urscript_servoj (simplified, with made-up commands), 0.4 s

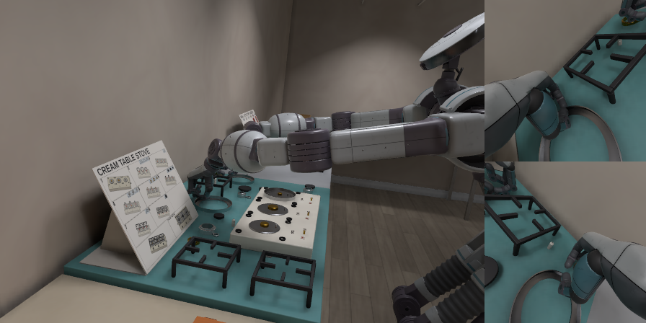R joints 100 44 -79 66 78 -47 2, 943 -337 24, -2 -1 -100, 94 35 -2, 3, tips 24 41 133, 27 75 135, 9 54 93. L joints 108 20 -96 64 65 -46 35, 956 0 6, -2 1 -100, -94 34 2, 0, tips 24 -49 133, 28 -67 135, 9 -54 86. Torso joints 420. Base. Camera 480 1356 532, 22 -95 -24, -97 -24 8
right: servoj([1.7500, 0.7755, -1.3847, 1.1581, 1.3574, -0.8172, 0.0276])
right: rq_move(248)
right: set_thumb([0.024, 0.041, 0.133])
right: set_index([0.027, 0.075, 0.135])
right: set_middle([0.009, 0.054, 0.093])
left: servoj([1.8825, 0.3405, -1.6714, 1.1108, 1.1258, -0.7991, 0.6190])
left: rq_move(255)
left: set_thumb([0.024, -0.049, 0.133])
left: set_index([0.028, -0.067, 0.135])
left: set_middle([0.009, -0.054, 0.086])
set_torso([0.420])
set_base([0.000, 0.000, 0.0000])

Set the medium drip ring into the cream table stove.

right: servoj([1.7493, 0.7755, -1.3855, 1.1593, 1.3559, -0.8167, 0.0294])
right: set_middle([0.009, 0.055, 0.093])
left: servoj([1.9573, 0.4539, -1.6748, 1.3523, 1.0932, -0.8922, 0.7383])
left: set_thumb([0.026, -0.058, 0.128])
left: set_index([0.030, -0.058, 0.130])
left: set_middle([0.009, -0.054, 0.081])
set_base([0.000, 0.000, -0.0001])
